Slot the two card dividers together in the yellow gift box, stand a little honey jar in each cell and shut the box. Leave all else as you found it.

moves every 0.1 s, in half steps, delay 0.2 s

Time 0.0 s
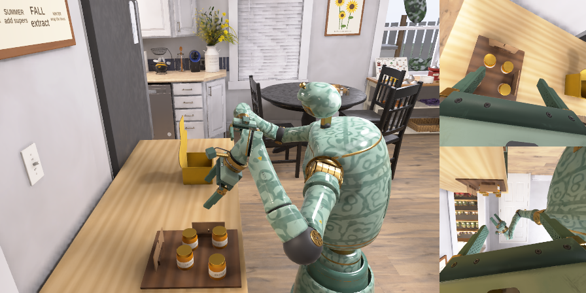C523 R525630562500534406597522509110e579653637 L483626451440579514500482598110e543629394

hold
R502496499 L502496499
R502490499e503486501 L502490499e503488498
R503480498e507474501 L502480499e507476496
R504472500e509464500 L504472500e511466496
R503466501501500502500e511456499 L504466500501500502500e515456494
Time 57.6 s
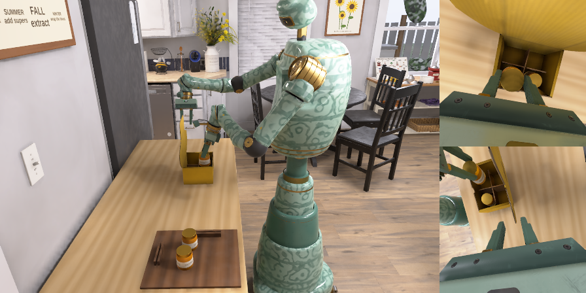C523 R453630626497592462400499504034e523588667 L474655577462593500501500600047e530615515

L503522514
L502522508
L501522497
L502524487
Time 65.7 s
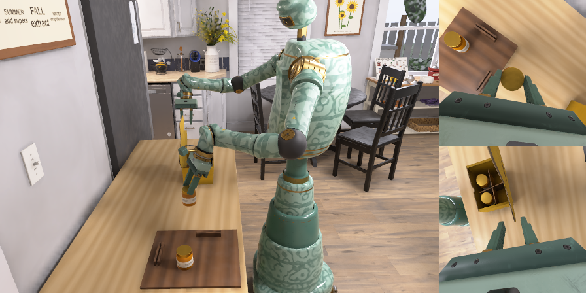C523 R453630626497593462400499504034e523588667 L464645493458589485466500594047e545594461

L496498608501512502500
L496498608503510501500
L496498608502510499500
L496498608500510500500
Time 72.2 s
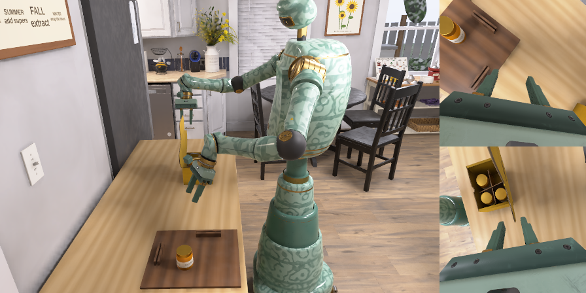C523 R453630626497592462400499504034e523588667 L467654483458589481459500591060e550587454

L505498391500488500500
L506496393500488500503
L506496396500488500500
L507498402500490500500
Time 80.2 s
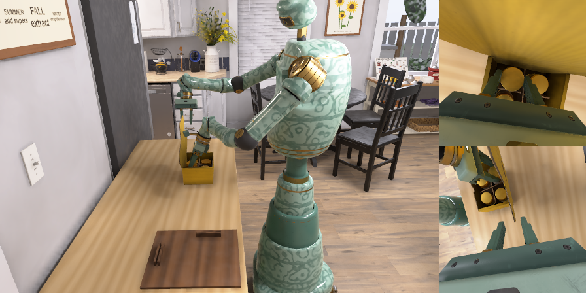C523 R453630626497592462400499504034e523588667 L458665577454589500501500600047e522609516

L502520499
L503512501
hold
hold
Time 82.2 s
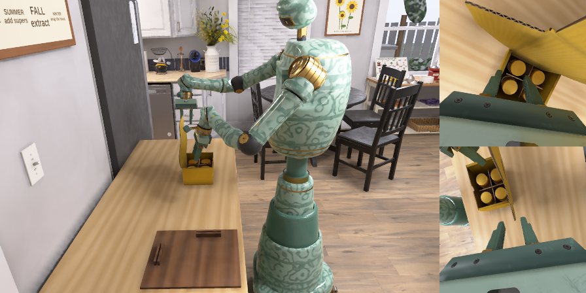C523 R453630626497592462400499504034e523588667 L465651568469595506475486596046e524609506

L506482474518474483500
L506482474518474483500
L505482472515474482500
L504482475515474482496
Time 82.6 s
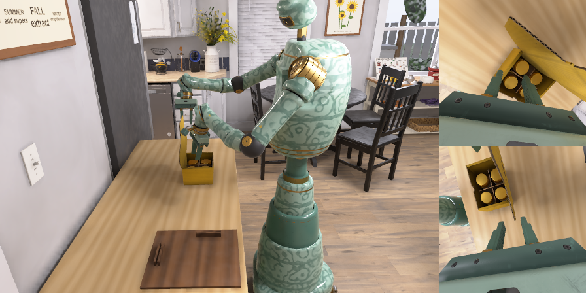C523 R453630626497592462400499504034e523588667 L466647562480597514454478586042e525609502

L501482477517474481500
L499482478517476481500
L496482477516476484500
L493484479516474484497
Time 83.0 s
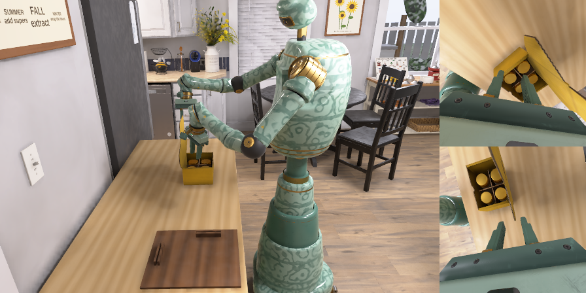C523 R453630626497592462400499504034e523588667 L467643558488597522437476574038e525608499

L491484480517474481500
L489484481517474481500
L487484482518476483500
L484484484518476483500
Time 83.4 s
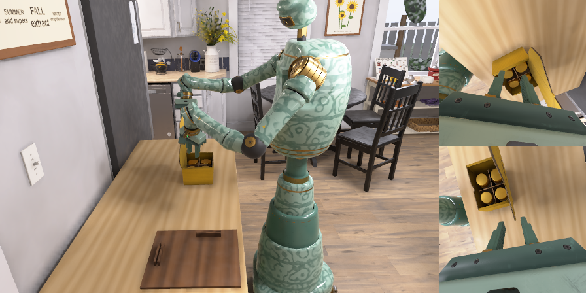C523 R453630626497592462400499504034e523588667 L465640553496594534419477554035e525606494

L482484485516474484500e496496497
L480486486515474482500
L479488487517474481500
L474486487518474483500
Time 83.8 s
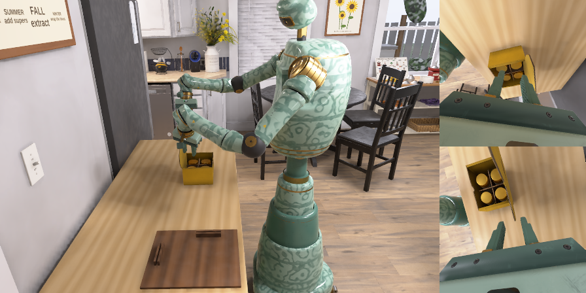C523 R453630626497592462400499504034e523588667 L461636549501589546408483534035e524604492

L473486488516474484500
L473488488516476484500
L472490491516476484500
L475490493514480488500
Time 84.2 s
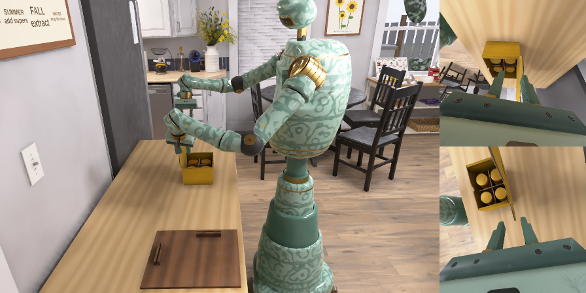C523 R453630626497592462400499504034e523588667 L455634546502582557401492514035e522602492

L483492494508484491500
L491494496506490494500
hold
hold
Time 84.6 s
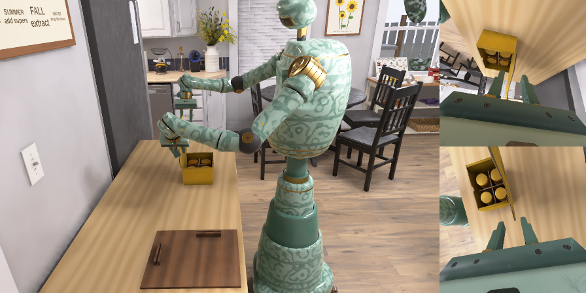C523 R453630626497592462400499504034e523588667 L451632545501577564400500501035e520601493

L502500499
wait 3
R500516491500496500500 L503514510
R498534480502494499497 L504530519500500500497
R497540479502496499500 L502534524
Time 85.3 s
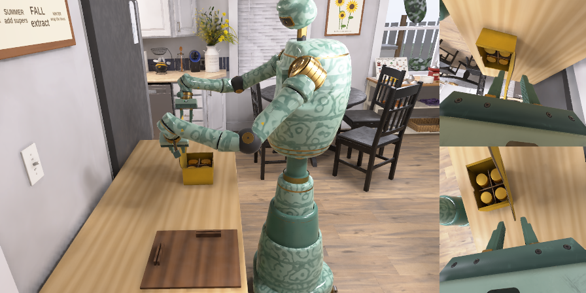C523 R453630626497592462400499504034e523588666 L450632545500577564400499501035e520601493

R499536482500498500500 L502530524
R501534486 L502526524
R500530488 L503522521
R501516493 L501514511
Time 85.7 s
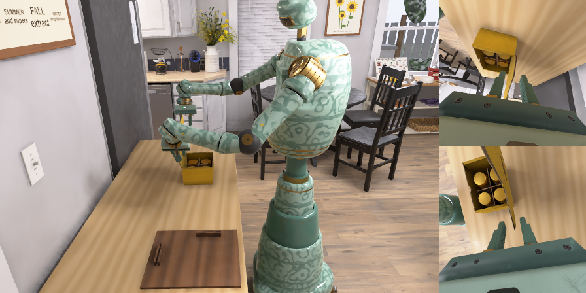C523 R452639621500593462400500501031e522590661 L451640550501577564400500501032e521604498

R501504497
hold
R503498501500500500469 L501498502500500500469
hold
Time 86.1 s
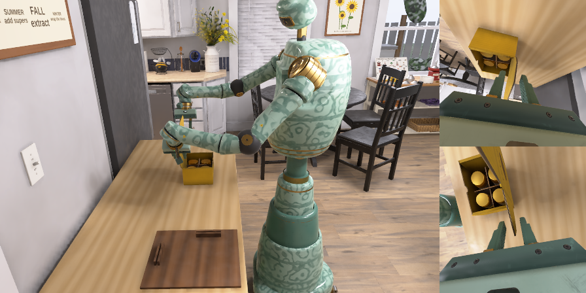C523 R452642620499593462400500501031e522591659 L451642552501577564400500501032e521604499

hold
R500500500 L502498499
hold
hold
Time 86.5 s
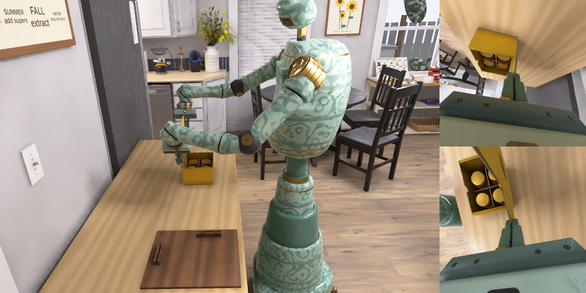C523 R452642620499593462400500501002e522591660 L451642553500577564400500501002e521604499

R504500500500508500500 L504498500500492500500
R509500500500516500500 L509498500500484500500
R513500499500524500500 L514498501500476500500
R517500497500530500500 L517498502500472500500
R519500496500534500500 L520498503500468500500e545528486
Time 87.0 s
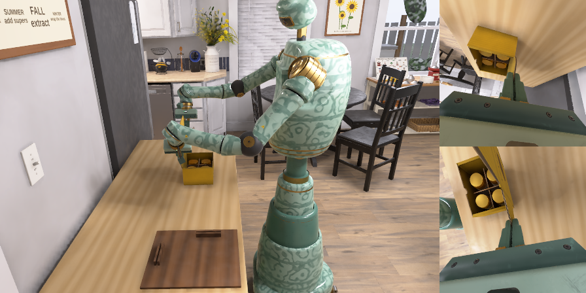C523 R453642620496593462400499509002e525594663 L452642553495577564400499492002e526607496

R519500496500538500500 L518498504502464499500e545528491
R518500495499538498500 L519498505502462499500e542526490
R518500495499538498500 L519496505501464497500e540524494
R517500493500538500500 L517496506501464497500
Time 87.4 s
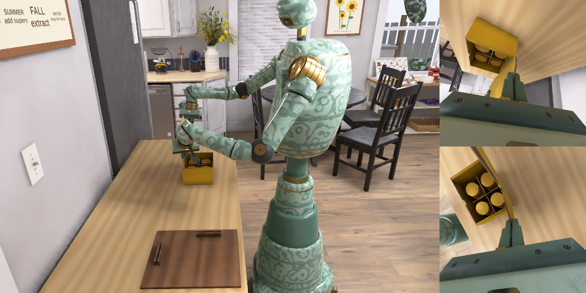C523 R457642619486592465406499535002e531598668 L456642553478577560406499467002e536614493

R517500493502538499500 L517498509500462500500
R517498490502538499500 L517498509500462500500
R515500489500538500500 L515498510500464500500
R515500489500538500500 L513498511500464500500
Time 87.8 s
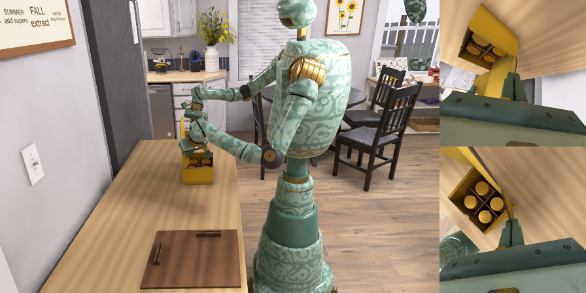C523 R460642617476592470420500560002e535602670 L459642555461577551419499441002e544619494

R514500488502538499500 L514498513502462499500
R511500487499538498500 L514498513501462497500
R511500487500538500500 L512498514499462498500
R510500485500538500500 L510498513500462500500
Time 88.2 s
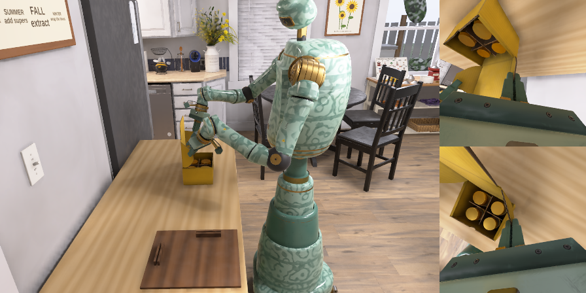C523 R463642615470592477438500579002e537604670 L462642558450576541437499423002e549622499

R509500483500538500500e502516471 L510500513500462500500
R507500484500538500500 L508498514500462500500
R507500484500538500500 L506498515500462500500
R507500484499536503500 L506500515501464502500
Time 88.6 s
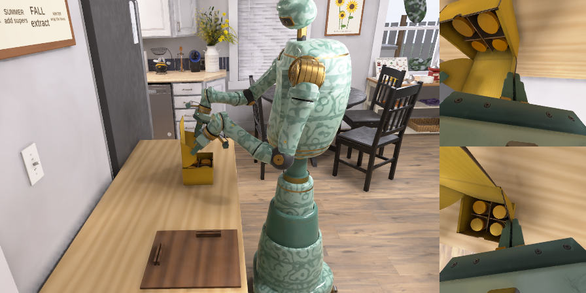C523 R465642611464592487467500594002e538607664 L464642562439576523464499407003e555627514

R507502484499534507500 L508502514500464504500
R510506485500532512500 L511504512500466509500
R514508488499528514500 L514506508501472513500
R516512491498520522500 L516510505502480520500
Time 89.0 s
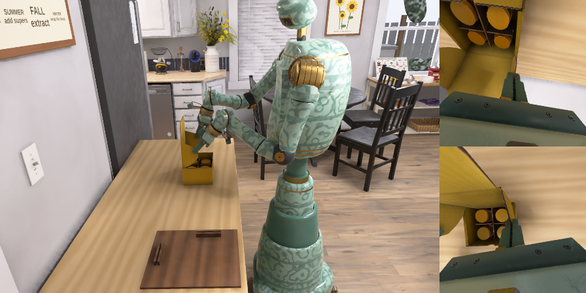C523 R466642607459591497492500600002e539611658 L466643566433574506491499400003e560628526

R517516497499514526500 L517514502502486524500
R519520501501508530500 L520516498501492527500
R520522503502504531500 L521518497501496530500
R521524504502502531500 L519520496499498531500
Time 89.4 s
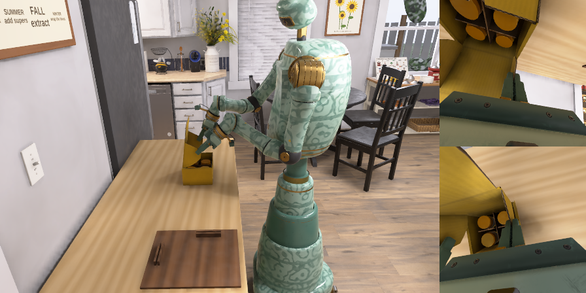C523 R469645605447585501504501600002e544614658 L469645567423564499502501400003e566629524

R520526507502500531500 L519522496499500531500
R517526506502498529500 L518522495498502529500e516498463
R513524507503498526500 L513522495497502527500
R510522506503498521500 L511520496498502522500
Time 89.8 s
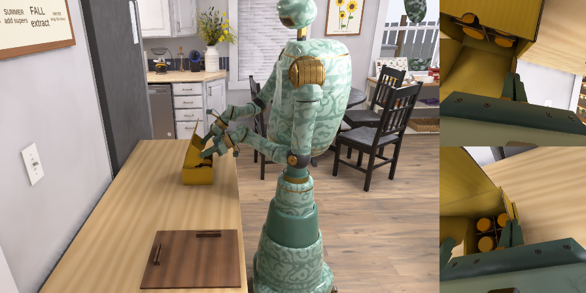C523 R474650605426567501503502600002e555618665 L473650567409541499501501400002e573629513

R510520506503500517500 L510516497500502516500
R507514505500502509500 L506510499500500509500
hold
R502504503501502497500
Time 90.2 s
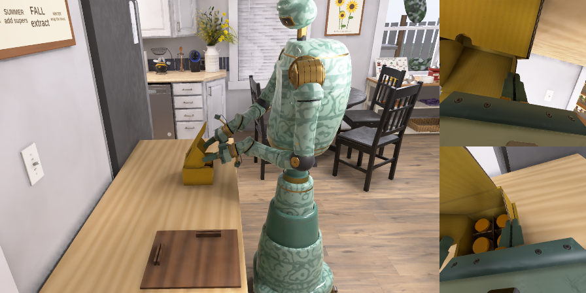C523 R476653605416554500501501600002e558619668 L475654567403525501499500400002e574629510

hold
hold
R502506503501502497514
hold
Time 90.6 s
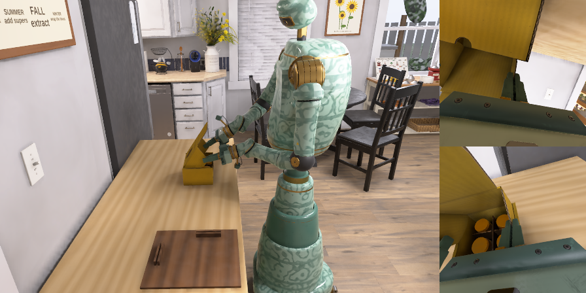C523 R476653605415553500500501600002e558618668 L475654567403525501499500400002e574629511

hold
R502500499
R503496498
R518484499501500493500e498498505
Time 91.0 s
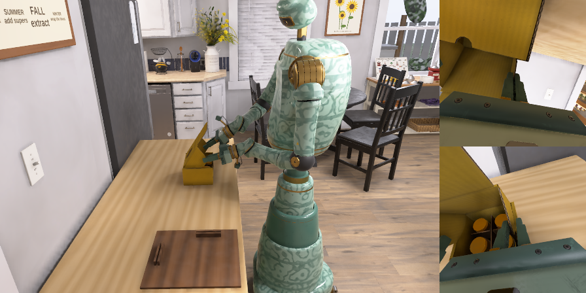C523 R476654606416554501501501600016e559619668 L475654567403525501499500400002e574629511

R531468501500500484495
R533448509501500477500
R528430521501500474489
R508420535500500475500e485488511
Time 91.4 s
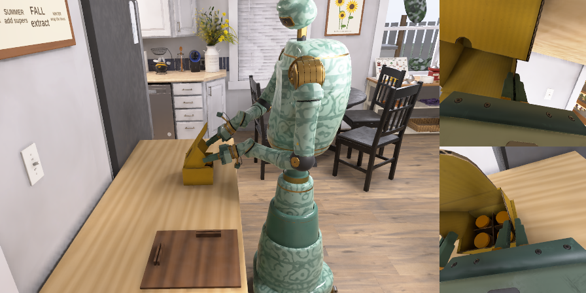C523 R481647607422563501501501600011e559618669 L475654567403525501499500400002e574629511

R484414541499500478500e465480508
R466410526500500479500e447482479
R462410501501500481500e434486448
R468430472501500481500e433490425
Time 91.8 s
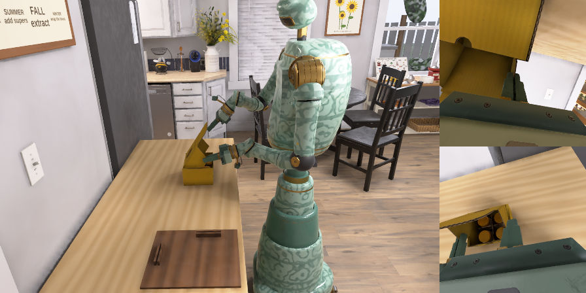C523 R479629614434575500501501600000e553615669 L475654567403525501499500400002e574629511

R480456449501500481500e445492414
R494484437500500484500
R505506431500500488500
R509512440501500490500
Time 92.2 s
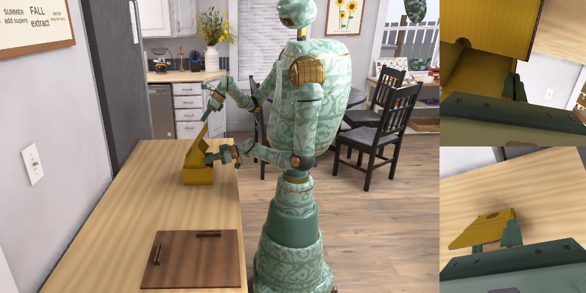C523 R474619605445583500501501600000e542614652 L475654567403525501499500400002e574629511

R507510452501500493500
R503506473500500496500
hold
hold
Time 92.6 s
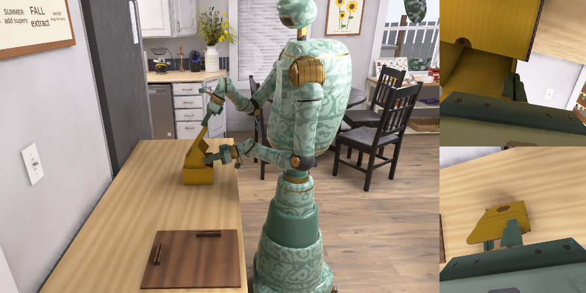C523 R476621594449586500501500600000e540614643 L475654567403525501499500400002e574629511

hold
hold
R509504500
R518510499
